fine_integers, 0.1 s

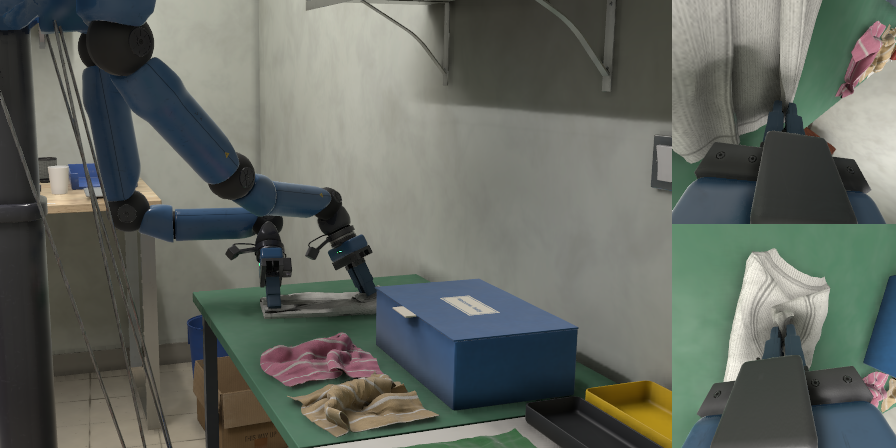R 630 20 837, 35 -34 -87, 28 -85 44, 9. L 405 9 824, -11 -70 -71, -11 -70 71, 8. Base. Camera -39 -1748 1334, 31 93 -18, 95 -32 0
63034,1963,83714,26504,5006,4031,906,40541,902,82432,23516,-1887,-747,781,0,0,0

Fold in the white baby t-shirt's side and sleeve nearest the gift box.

63039,1957,83693,26502,5010,4029,932,40536,891,82436,23501,-1880,-751,1886,2,13,2
